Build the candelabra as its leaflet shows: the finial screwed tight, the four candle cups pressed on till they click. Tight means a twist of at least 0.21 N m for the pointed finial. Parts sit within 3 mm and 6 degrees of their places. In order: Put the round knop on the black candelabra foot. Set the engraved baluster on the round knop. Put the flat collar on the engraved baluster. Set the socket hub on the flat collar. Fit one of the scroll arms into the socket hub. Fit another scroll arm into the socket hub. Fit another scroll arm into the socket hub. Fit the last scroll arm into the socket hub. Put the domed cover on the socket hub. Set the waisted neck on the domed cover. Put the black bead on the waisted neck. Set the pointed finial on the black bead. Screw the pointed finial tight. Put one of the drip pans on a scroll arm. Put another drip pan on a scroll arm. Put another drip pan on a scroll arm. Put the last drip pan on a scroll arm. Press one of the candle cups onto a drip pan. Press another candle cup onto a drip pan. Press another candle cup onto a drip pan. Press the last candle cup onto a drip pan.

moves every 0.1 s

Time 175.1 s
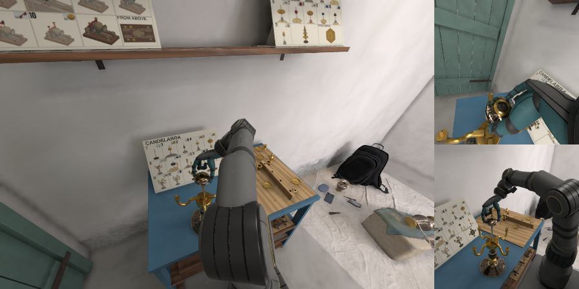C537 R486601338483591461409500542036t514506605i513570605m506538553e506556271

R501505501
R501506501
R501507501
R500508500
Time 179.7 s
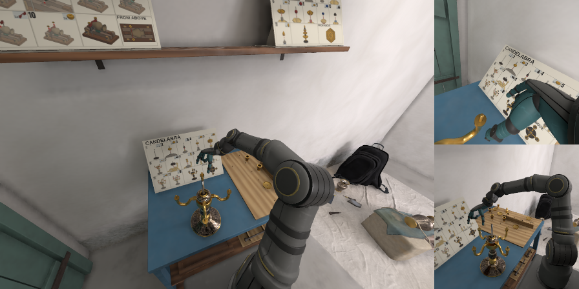C537 R482624375466589470434501575048t513498605i513580606m506537562e543562299

R488547545500526501500
R492544531501521501500
R496530518501514501500
R499515508
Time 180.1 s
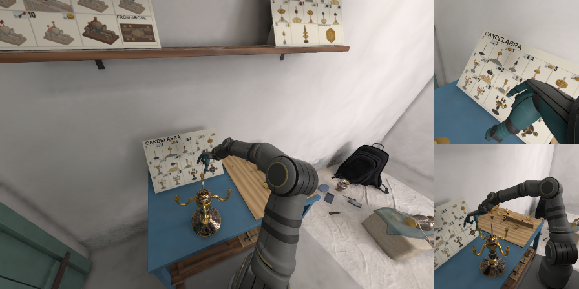C537 R479636385460589477451500587048t513498605i513580606m506537562e542567307

hold
hold
hold
hold
B500498500
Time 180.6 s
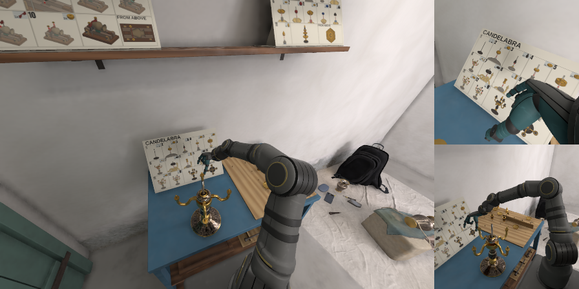C537 R479637385459589478453500588048t513498605i513580606m506537562e542567307

B500492500
B500484500
B500475500
B500467500
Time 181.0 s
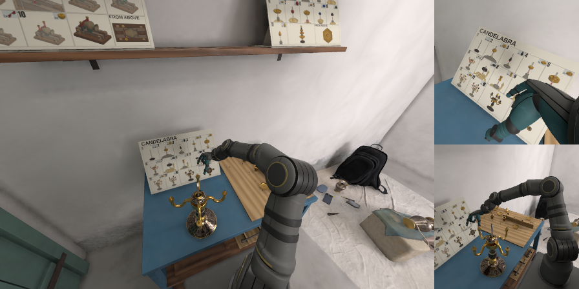C536 R479636386459589478452500588048t513498605i513580606m506537562e541567308

B500459500
B500452500
B500446500
B500440500
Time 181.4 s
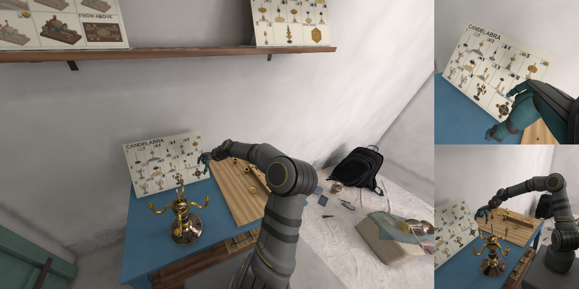C536 R484636387459589478453500588048t513498605i513580606m506537562e544566308

B500434500
B500429500
B500426500
B500424499
